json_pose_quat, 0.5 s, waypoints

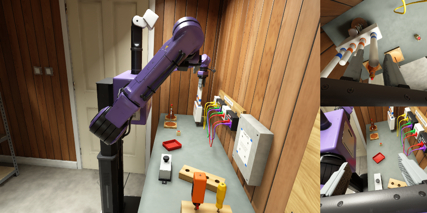R 277 -322 579, 2 87 -49, 100 -2 0, 94. L 520 475 372, 0 0 -100, -64 -77 0, 40. Base. Camera 223 -1015 642, -3 95 -30, 100 4 5
{"right": {"position": [0.277, -0.322, 0.579], "rotation": [0.352, -0.617, -0.605, -0.360], "gripper": 0.094}, "left": {"position": [0.520, 0.475, 0.372], "rotation": [0.000, -0.941, 0.339, 0.000], "gripper": 0.040}, "base": [0.000, 0.000, 0.000]}

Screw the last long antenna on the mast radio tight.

{"left": {"position": [0.508, 0.469, 0.418], "rotation": [0.034, -0.971, 0.232, -0.046], "gripper": 0.044}}
